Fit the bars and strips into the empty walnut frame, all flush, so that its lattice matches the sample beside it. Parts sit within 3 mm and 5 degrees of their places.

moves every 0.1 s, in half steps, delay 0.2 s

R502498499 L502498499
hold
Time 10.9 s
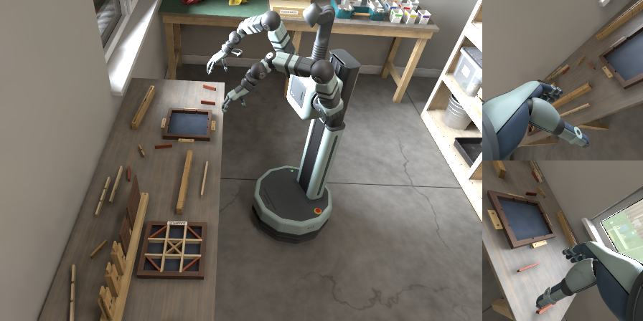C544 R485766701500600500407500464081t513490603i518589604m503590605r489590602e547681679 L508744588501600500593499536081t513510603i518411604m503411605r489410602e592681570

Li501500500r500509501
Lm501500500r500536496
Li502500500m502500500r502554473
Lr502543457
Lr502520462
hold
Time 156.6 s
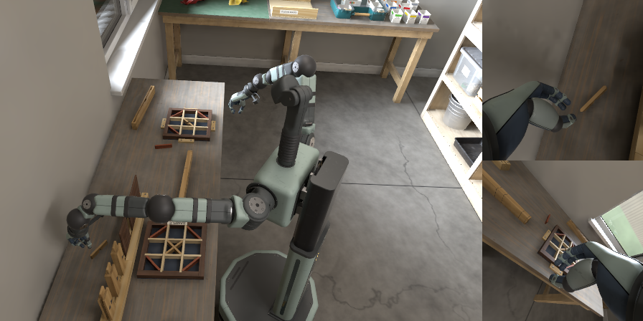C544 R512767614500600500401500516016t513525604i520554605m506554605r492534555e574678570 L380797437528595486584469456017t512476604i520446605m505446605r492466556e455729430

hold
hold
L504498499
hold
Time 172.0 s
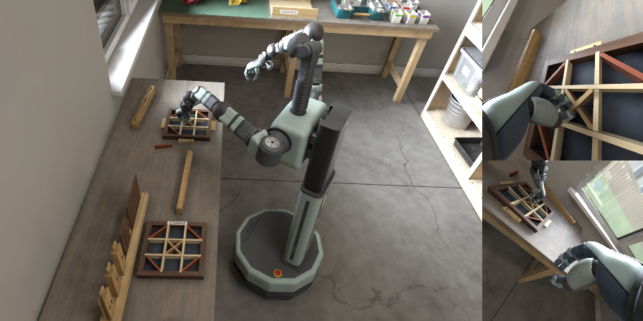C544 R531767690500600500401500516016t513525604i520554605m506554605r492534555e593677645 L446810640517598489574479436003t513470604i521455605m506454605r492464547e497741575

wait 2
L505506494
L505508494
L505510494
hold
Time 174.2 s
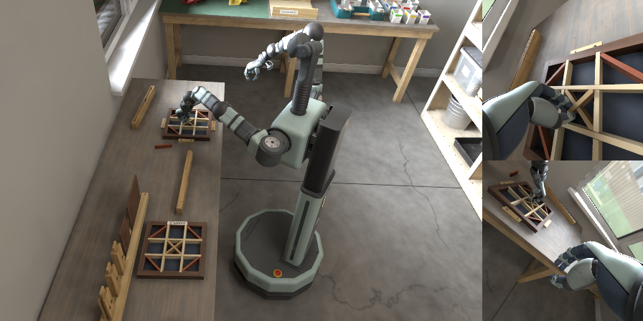C544 R531767690500600500401500516016t513525604i520554605m506554605r492534555e593677645 L446810640517598489574480436006t513472605i521455605m506454605r492464547e496740574

Lt500504500i501496501m501494500
Li501496500m501494500
Lt500502500m501494500
Li500497500m500494501
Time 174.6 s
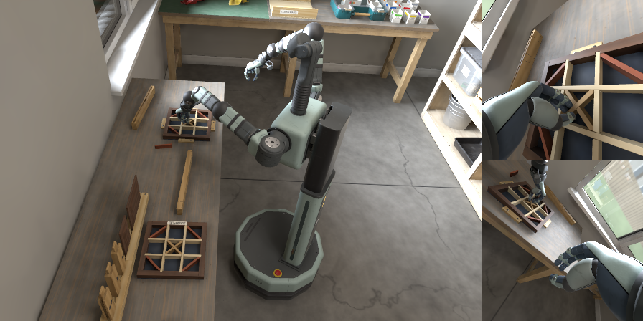C544 R531767690500600500401500516016t513525604i520554605m506554605r492534555e593677645 L446810640517598489574480436008t513473604i521453605m506452605r492464547e496740574

L503494495i500494500m500492501r500501503
L503480495499502498500i500494500r500501504
L494468481500508500500i499496500m499494501r500501504
L483454459505518503500i499500501m499500501r500501505
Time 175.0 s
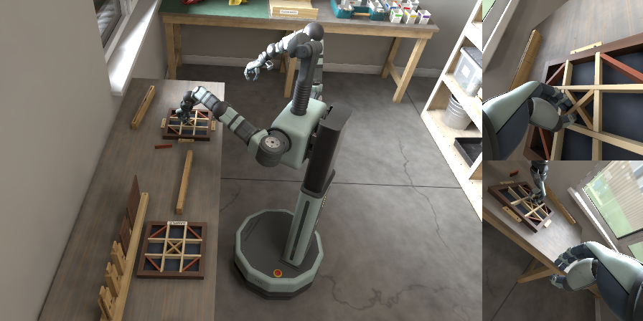C544 R531767690500600500401500516016t513525604i520554605m506554605r492534555e592677645 L446809640517598489574480436015t513475604i521449605m507447604r492464547e496740574

L467456435508528506500m499503500r500501504
L454476416509534508500m499504500r500501504
L449494405511536507500
L446500404511534507500
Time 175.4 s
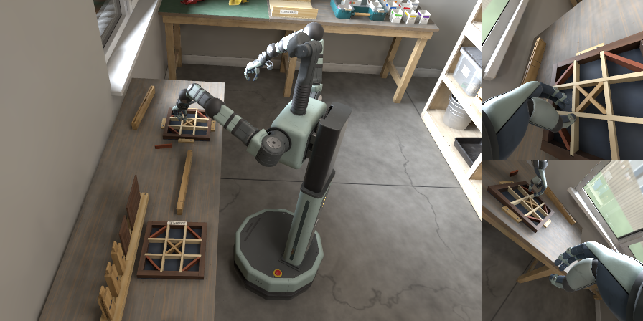C544 R531767690500600500401500516016t513525604i520554605m506554605r492534555e593677645 L442801633514598489566483427018t513475604i520445606m506444605r492466553e487729562

L447500406509534508500
L450500409509534508500
L454500416508530506500
L458500427506526505500
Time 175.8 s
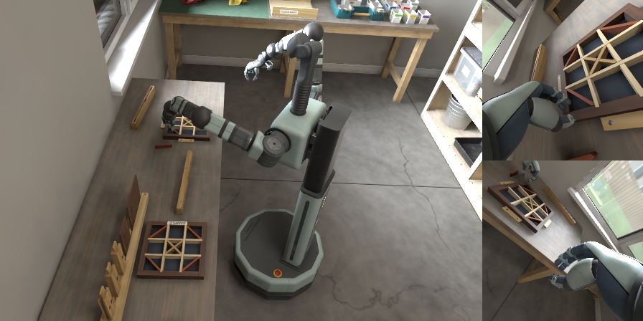C544 R530767690500600500401500516016t513525604i520554605m506554605r492534555e593678645 L429801613506600494545492411017t513475604i520446606m505446605r492467555e477725540

L467500443506520505500
L479500461505514503500
L488500475503508501500
hold
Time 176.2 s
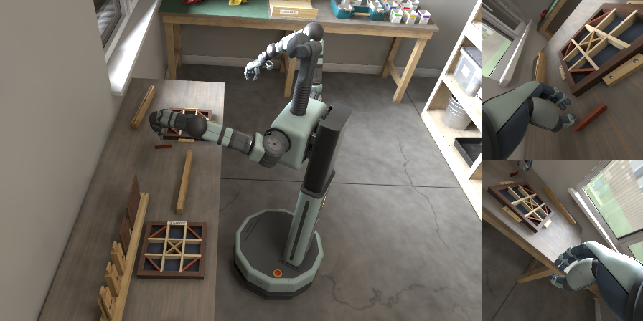C544 R531767690500600500401500516016t513525604i520554605m506554605r492534555e593678645 L420801597501600499526499403017t513475604i520446606m505446605r492467555e474727529

L501498497
hold
hold
hold
hold
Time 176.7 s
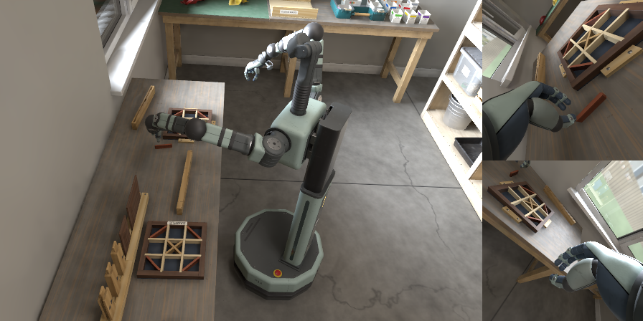C544 R531767690500600500401500516016t513525604i520554605m506554605r492534555e593678645 L418801594501600500523500403017t513475604i520446606m505446605r492467555e473728527

L503498501
hold
hold
hold
L515514501
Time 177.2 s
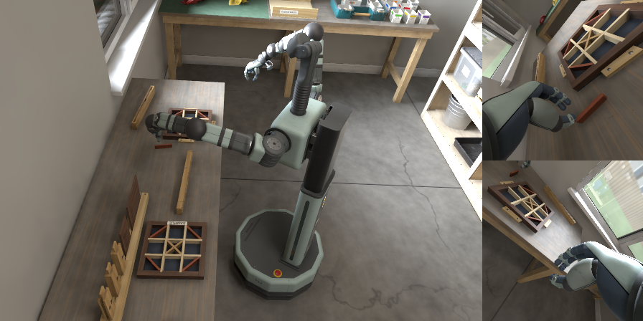C544 R531767690500600500401500516016t513525604i520554605m506554605r492534555e593678645 L418801595500600500523500403017t513475604i520446606m505446605r492467555e473728527

L528530504e497514490
L528540502
L521542500
L513536500
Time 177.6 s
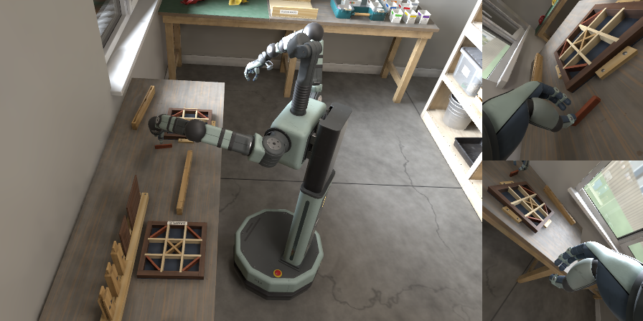C544 R531767690500600500401500516016t513525604i520554605m506554605r492534555e593678645 L422806596500600500523500403017t513475604i520446606m505446605r492467555e473729526

L504524499
L501512497
hold
hold
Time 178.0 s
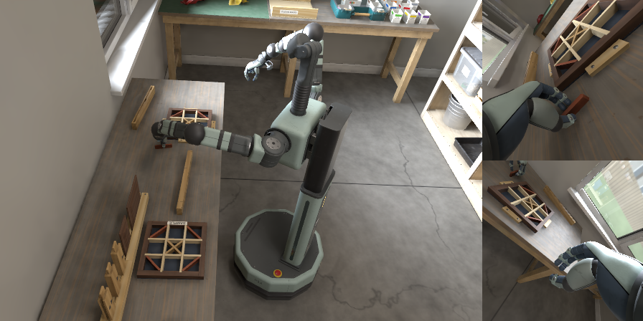C544 R530767690500600500401500516016t513525604i520554605m506554605r492534555e593678645 L424813596501600500523500403017t513475604i520446606m505446605r492467555e472732526

Li500504499m500501500
L502498499t500497500i500507499m500505500
hold
Lt500496500i500505500m500505500
Lt500497500i500504500m500505500
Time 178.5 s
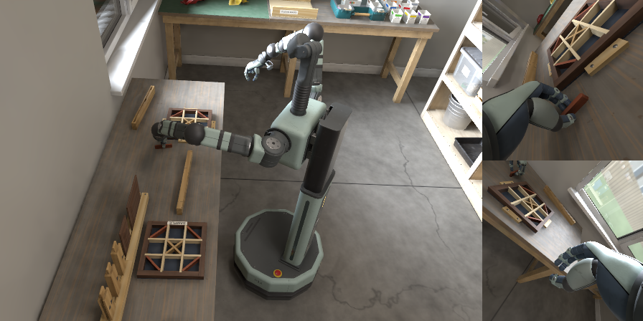C544 R531767690500600500401500516016t513525604i520554605m506554605r492534555e593678645 L424813596500600500523500403012t513474604i520451605m505449605r492467555e472733526

Lt500497500i500504500m500505500
Lt500501500i499500500m500505500
Lt500497499i499501499m500501499
Lt501492498i499503499m500502498r500500499
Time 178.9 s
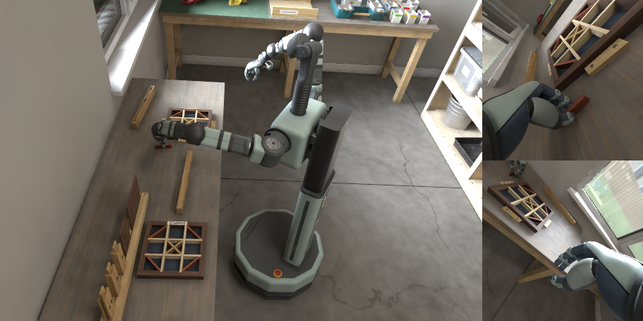C544 R531767690500600500401500516016t513525604i520554605m506554605r492534555e593678645 L424813596500600500523500403006t513472605i521454606m505454606r492467555e472733526

Lt501487496i499506498m500503497r500500497
Lm500505497
Lt501488496i498507497
Lr500500498
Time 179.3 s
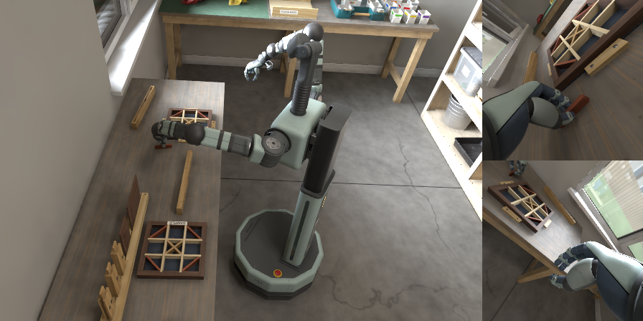C544 R531767690500600500401500516016t513525604i520554605m506554605r492534555e593678645 L424813596501600500523500403004t513471604i520455605m505454605r492466554e472733526

Li498506498r500500498
Li499506498r500500498
L501496497
L501480497r500500498
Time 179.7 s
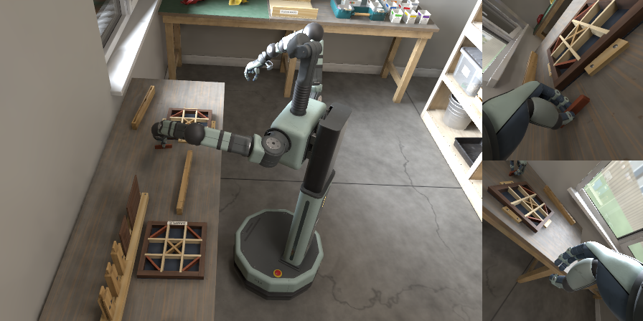C544 R531767690500600500401500516016t513525604i520554605m506554605r492534555e593678645 L424813596501600500523500403004t513471604i519455605m506454605r492466551e472733526

L504462499501498502500
L513444506501490502500
L526434517500482500500m499505498r500499498
L551446534500476500500
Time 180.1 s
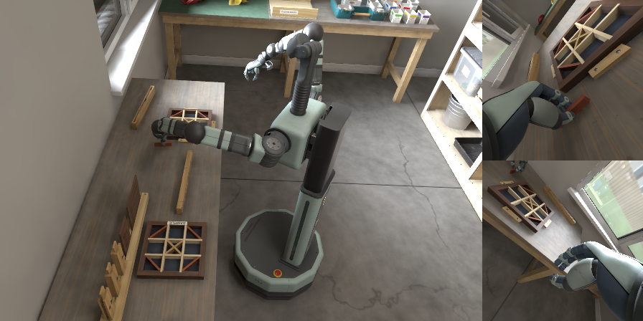C544 R530767690500600500401500516016t513525604i520554605m506554605r492534555e593678645 L424808596500600500524500403004t513471604i520455605m506454605r492466549e472730525

L575472550500472500500e509470510
L586488559499470498500
L588496560499472498500r500499500
L588500560502472499500
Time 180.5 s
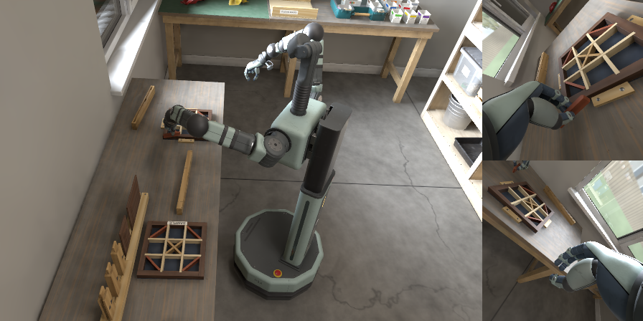C544 R531767690500600500401500516016t513525604i520554605m506554605r492534555e593678645 L436798604500600500542500409004t513471604i520455605m505454605r492466547e475720524

L586500559502470499500
L582500554500472500500
L577504549500474500500
L561514539502478499500e520508563
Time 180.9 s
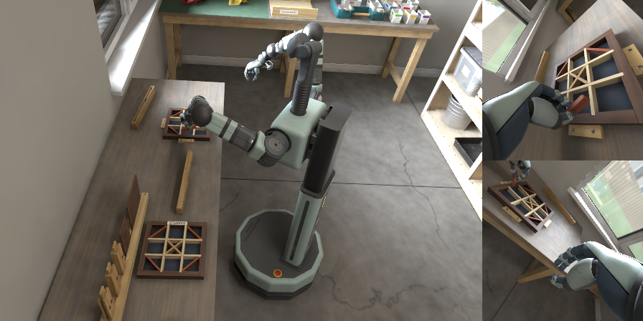C544 R531767690500600500401500516016t513525604i520554605m506554605r492534555e593678645 L455798618500600500561500421004t513471604i520455605m505454605r492465547e478716535

L545522530502484499500e514518550
L523526514500490500500e507522534
L507524502500494500500
L501514497
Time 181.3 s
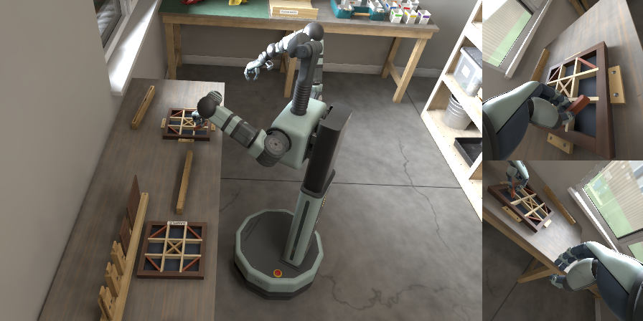C544 R531767690500600500401500516016t513525604i520554605m506554605r492534555e592678645 L467802626500600501572501430004t513471604i520455605m505454605r492465547e483717548

hold
hold
hold
hold
L501500496
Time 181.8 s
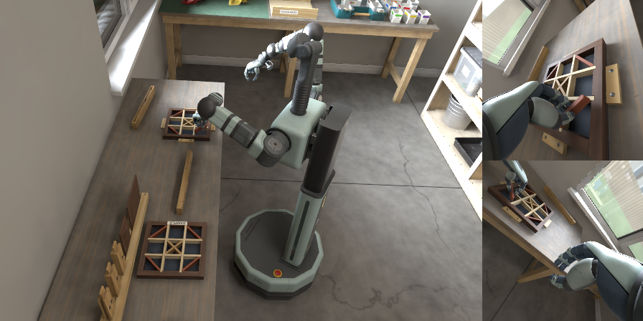C544 R531767690500600500401500516016t513525604i520554605m506554605r492534555e592678645 L467805626500600501573501432004t513471604i520455605m505454605r492465547e483719551

hold
L499498496
hold
hold
hold
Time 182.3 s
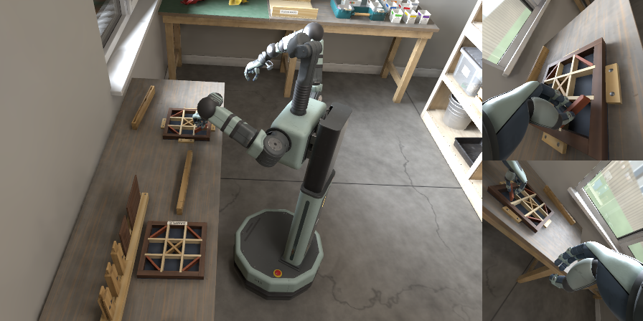C544 R531767690500600500401500516016t513525604i520554605m506554605r492534555e593678645 L467805626500600501573501432004t513471604i520455605m505454605r492465547e483719550

L503502495498498507500
L503504495497498511500
L503506497499498509500
L501506497
